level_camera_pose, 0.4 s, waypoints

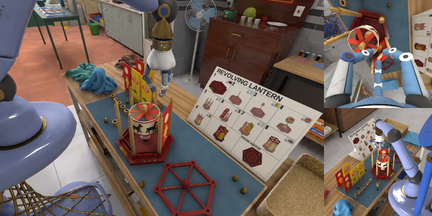R 3 324 518, -3 100 0, 98 2 -21, 26, tips 0 -21 146, 18 10 146, -18 11 146. Base. Camera 1396, 2 62 79, 100 -4 0
R501581379497600500598502479026t500500500i500500500m500500500 B500500500

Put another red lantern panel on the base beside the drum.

R484583414498600500599502513026i501500500
